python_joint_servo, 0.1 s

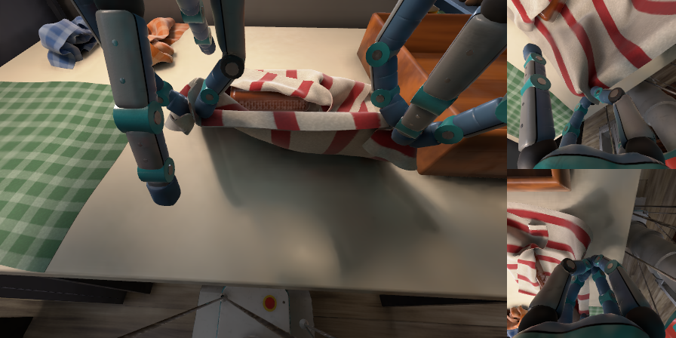R joints 71 37 -68 136 81 -98 -24, 261 -102 116, 1 0 -100, -70 71 -1, 0, tips 0 -3 122, 6 0 125, 0 3 126, -10 0 118. L joints 89 33 -82 128 -97 82 25, 279 59 113, 5 0 -100, 2 -100 0, 0, tips 0 8 123, 83 0 119, 0 -6 123, -75 0 122. Torso joints 478. Base. Head 3 54. Camera 149 4 211, 58 3 -81, 5 -100 0
right.servo_j([1.246, 0.640, -1.178, 2.370, 1.414, -1.714, -0.420])
right.gripper.move(0.000)
right.move_thumb(0.000, -0.003, 0.122)
right.move_index(0.006, 0.000, 0.125)
right.move_middle(0.000, 0.003, 0.126)
right.move_ring(-0.010, 0.000, 0.118)
left.servo_j([1.551, 0.573, -1.436, 2.240, -1.685, 1.438, 0.429])
left.gripper.move(0.000)
left.move_thumb(0.000, 0.008, 0.123)
left.move_index(0.083, 0.000, 0.119)
left.move_middle(0.000, -0.006, 0.123)
left.move_ring(-0.075, 0.000, 0.122)
torso.move(0.478)
base.move(0.000, 0.000, 0.000)
head.move(0.051, 0.951)

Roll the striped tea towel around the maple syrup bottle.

right.servo_j([1.282, 0.661, -1.136, 2.320, 1.462, -1.721, -0.479])
right.move_thumb(0.000, 0.016, 0.107)
right.move_index(-0.028, 0.000, 0.095)
right.move_middle(0.000, -0.031, 0.096)
right.move_ring(0.008, 0.000, 0.106)
left.servo_j([1.575, 0.602, -1.405, 2.200, -1.637, 1.448, 0.356])
left.move_thumb(0.000, -0.015, 0.108)
left.move_index(0.085, 0.000, 0.118)
left.move_middle(0.000, 0.024, 0.098)
